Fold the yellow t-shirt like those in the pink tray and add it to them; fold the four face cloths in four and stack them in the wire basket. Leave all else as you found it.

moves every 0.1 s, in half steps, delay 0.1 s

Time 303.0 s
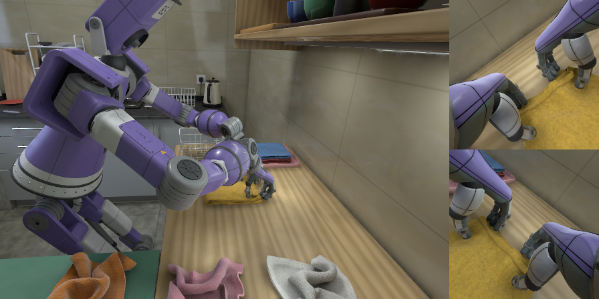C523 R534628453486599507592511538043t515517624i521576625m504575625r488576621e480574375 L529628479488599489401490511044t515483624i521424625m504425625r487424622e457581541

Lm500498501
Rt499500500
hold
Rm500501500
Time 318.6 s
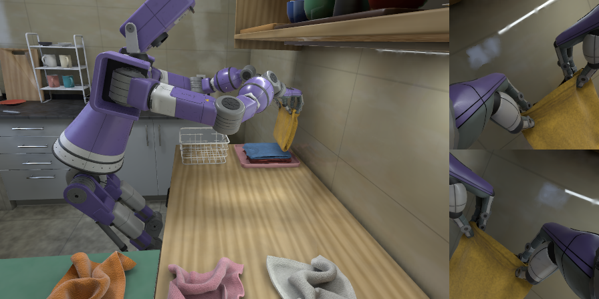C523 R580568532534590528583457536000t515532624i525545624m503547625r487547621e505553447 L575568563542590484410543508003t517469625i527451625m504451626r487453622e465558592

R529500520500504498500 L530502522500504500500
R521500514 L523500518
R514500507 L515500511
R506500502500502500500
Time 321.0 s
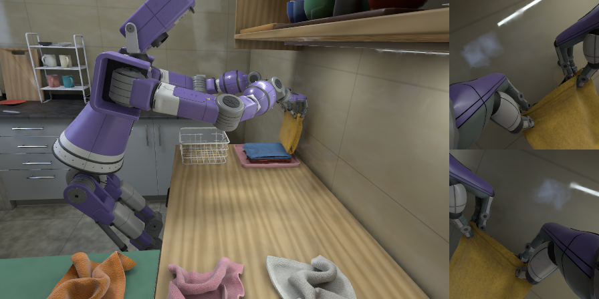C523 R586575537535589527584457534000t515532624i525545624m503547625r487547621e505554455 L582575568541590483410543510003t517469625i527451625m504451626r487453622e468557588

R482532497 L482532499
R470532494 L470530498
R464526493e494518471 L462526497500502500500
R462522493500500502500e494514471 L460522495500502502500
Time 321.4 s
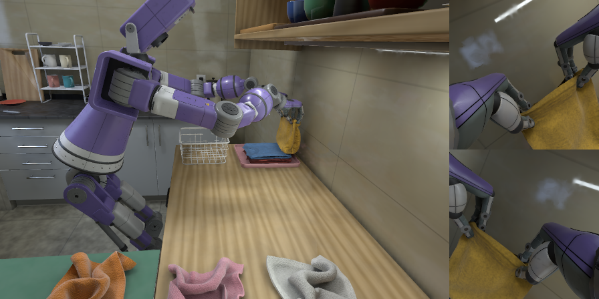C523 R581581537536589527584457534000t515532624i525545624m503547625r487547621e503559453 L577581567541590483410543510003t517469625i527451625m504451626r487453622e465561591

R460518493 L460518495
R459518491498500504500 L458518495502500504500
R460516493498498504500 L458516495
R460518493498498504500 L458518497500500504500
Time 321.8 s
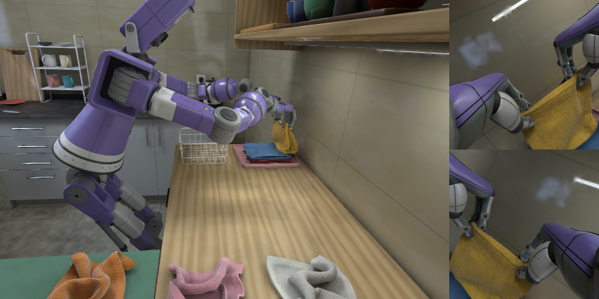C523 R572585535534590527584458534000t515532624i525545624m503547625r487547621e502563447 L568585566540590484410542510003t517469625i527451625m504451626r487453622e456566597

R460522493 L458522497
R460524493500500504500 L460524495500500504500
R462526493498500504500 L462526495
R464526493498500504500 L464526495500502504500
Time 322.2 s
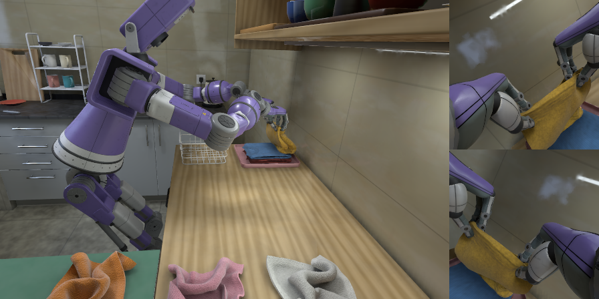C523 R565589534532591526585460534000t515532624i525545624m503547625r487547621e500567444 L561589565538591484409540510003t517469625i527451625m504451626r487453622e452569599

R464530495498500504500 L464530497
R466530496 L464530497502500504500
R466530494498500504500e493512485 L466530498502500504500
R468530494498500504500 L466530496500500504500
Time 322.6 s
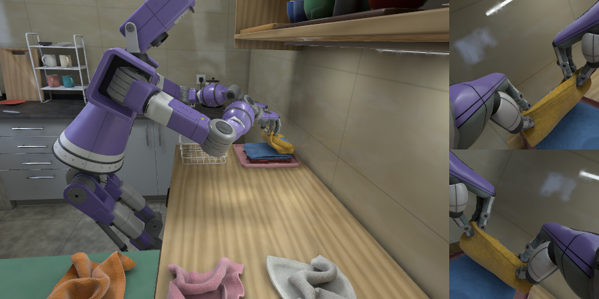C523 R557595533530592525586462535000t515532624i525545624m503547625r487547621e498571441 L553595564536592484408538511003t517469625i527451625m504451626r487453622e446571602

R468532494498500506500 L466532496500500506500
R468532496 L468532496502500506500e477502510
R470532494498500504500 L468532498502500506500
R470532496498500506500 L470532498
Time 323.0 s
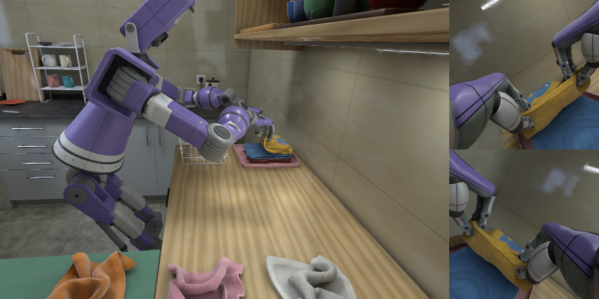C523 R550602532528593524587465535000t515532624i525545624m503547625r487547621e496574439 L546602563533593485407534510003t517469625i527451625m504451626r487453622e441573604

R472534494 L472534498500502504500
R476532496500500504500 L474530498500502504500
R480528497 L478526498500500504500
R482524497498498502500 L482526497
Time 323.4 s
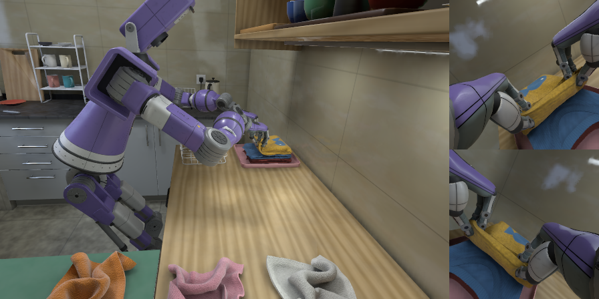C523 R545608532525594523588468535000t515532624i525545624m503547625r487547621e493578438 L541608562530594484406532511003t517469625i527451625m504451626r487453622e436575605

R484520495498498502500 L484522499502500502500
R486518497498500504500 L486520499
R490516497 L490516499500500502500
R492514499 L492512501500500502500
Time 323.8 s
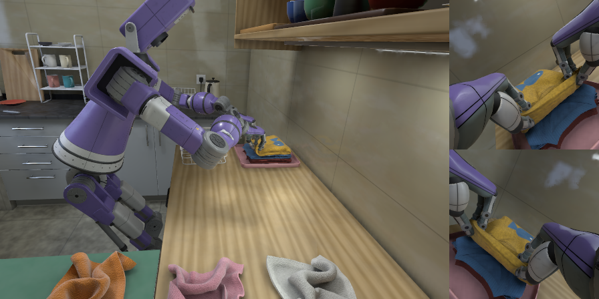C523 R541613531523595522589470536000t515532624i525545624m503547625r487547621e491580437 L538613561529595485405531511003t517469625i527451625m504451626r487453622e433577605

L494508502
hold
hold
hold
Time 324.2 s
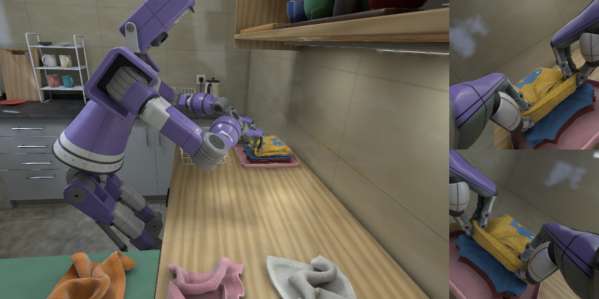C523 R541614531523595522589470536000t515532624i525545624m503547625r487547621e491581437 L537614561528595485405530511003t517469625i527451625m504451626r487453622e433577605

hold
hold
hold
hold
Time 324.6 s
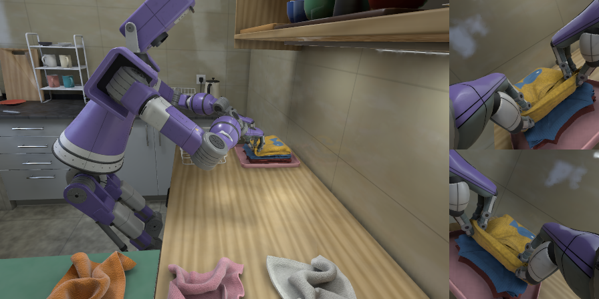C523 R541614531523595522589470536000t515532624i525545624m503547625r487547621e491581437 L537614561528595485405530511003t517469625i527451625m504451626r487453622e433577605

hold
hold
hold
Rt502520493i495493497m501497498r500503501 Lt500476492i493510496m501505497r500497500
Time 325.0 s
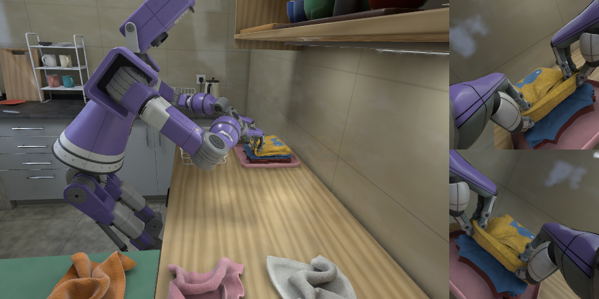C523 R541614531523595522589470536000t515532624i525545624m503547625r487547621e491581437 L537614561528595485405530511003t517469625i527451625m504451626r487453622e433577605

Rt501508497i496505501m500509500r499512501 Lt499490497i495498500m500493499r500488501
Rt501494499i498521502m500518500r499524502 Lt498505499i497483501m500485500r499479501
Rt501489500i499519500m500522501r500517500 Lt499510499i499481500m500483499r500484500
Rt500486501i498522498m501517500r501508499 Lt499513499i498479498m500484499r501491499
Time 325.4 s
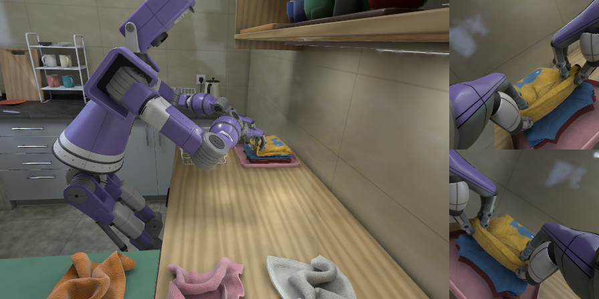C523 R541614531523595522589470536019t515528623i522561626m504564625r487567623e491581437 L537614562528595485405530511019t515472624i522438627m504438626r487435622e433577605

R500500500t500493501i499512499m501508500r501505499 Lt499507500i498488498r501493499
Rt500498501i499505501m500502500 Lt500502500i499497499m500496500
Rt500501500i500499500 Li500501500
L500498500500500502500r500499500
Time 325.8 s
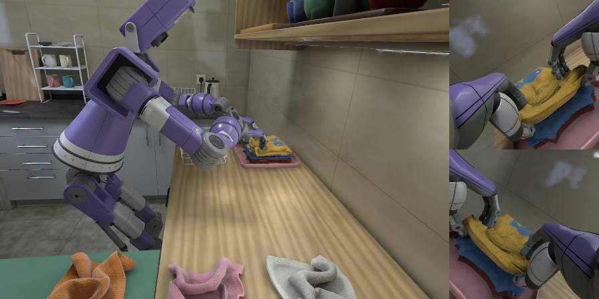C523 R541614531523595522589470536036t515521625i521573626m504572625r488571622e491581437 L537614562528595485405530511036t515479624i521427625m504428625r488428621e433577605

R500498500500500502500i500499500
R498498500500500504500 L498498500500500504500
R496496500498500504500 L494498498502500504500t500496500i500501500m500501500r500505500
R492498499498500506500 L492498497502500506500t501490499i500504500m500502500
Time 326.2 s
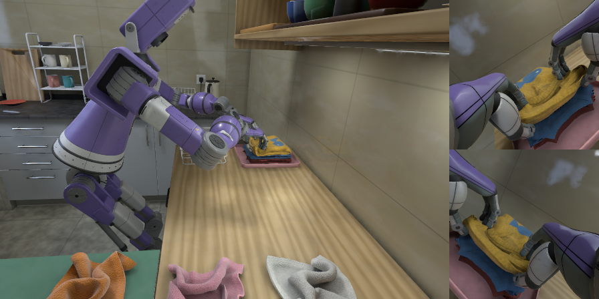C523 R541614531521595522589472536034t515522624i521571626m504572625r488572622e491581437 L536613562526595485405528511035t515478624i521428625m504429625r488428621e433577605

R490498499498500506500e508490501 L490498497501500508500t501486497i500507499m500504499
R488498499497500508500 L488498499501500508500t501491498r500503500
R486496499495500510500 L486496499501500510500t500497500i500503500m500503500r500504500
R484496499495500512500 L486496497499500510500t499503501i500499500
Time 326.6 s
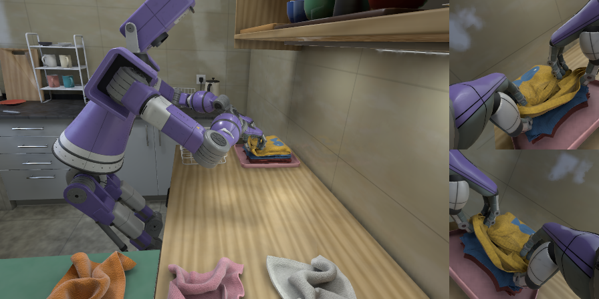C523 R538613530516597520590477536034t515522624i521571626m504572625r488572622e493579437 L534613561521597486403523511017t516466622i521434624m504432624r488434621e434576606

R484496499495498510500 L484498497501500510500r500503500
R482498499495500510500 L482498497501500512500t499503501m500501500r500502500
R482498497495500510500 L482496497501500512500t500502501i500500501
R482498499497500510500 L482496497501500510500t500502501i500500501
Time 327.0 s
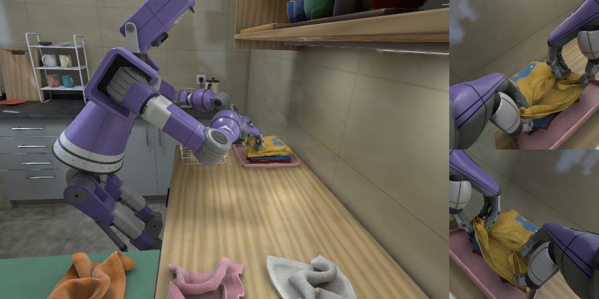C523 R534612530508598516592486537034t515522624i521571626m504572625r488572622e494578438 L530612561512598487402513511021t515470624i521433625m504434625r488438621e434574607

R482498497497500510500 L482498497501500510500
R486498499497500508500 L486498499501500508500r500501500
R494498500
L498500500r500501500
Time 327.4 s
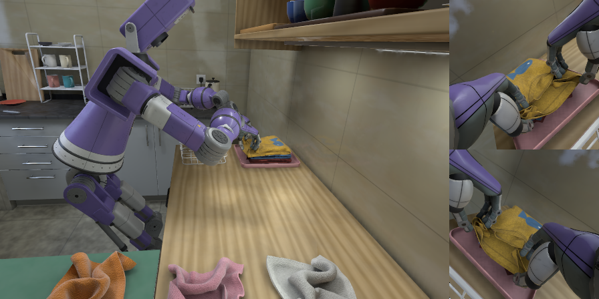C523 R531612529503599515592492538034t515522624i521571626m504572625r488572622e494577439 L527612560507599488401508511022t515471624i521433625m504434625r488438621e434573607

R500500500
hold
hold
hold
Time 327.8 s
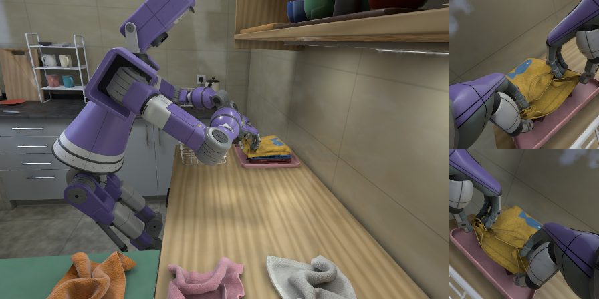C523 R531612529503599514592492538034t515522624i521571626m504572625r488572622e494577439 L526612560507599488401508511022t515471624i521433625m504434625r488439621e434573607

hold
R498500500498500504500 L498500500500500504500
R494500500495500508500 L496498500499500508500
R492498499495500512500 L492498497501500514500
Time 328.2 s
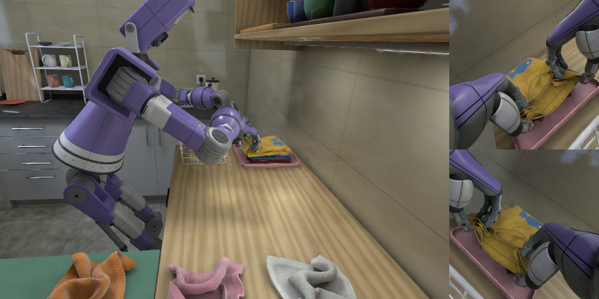C523 R530612529501599513592494538034t515522624i521571626m504572625r488572622e494577439 L526612560505599487401506511022t515471624i521433625m504434625r488439621e435573607

R490496499495500516500 L490496497503500516500t500504500i500499500m500497500r500492500
R486492499493500520500 L486494497503500520500t500507500i500495500m500494500r500491500
R482490499490500521500 L484490497502500522500r500491500
R484484499491500519500 L484486497502502522500
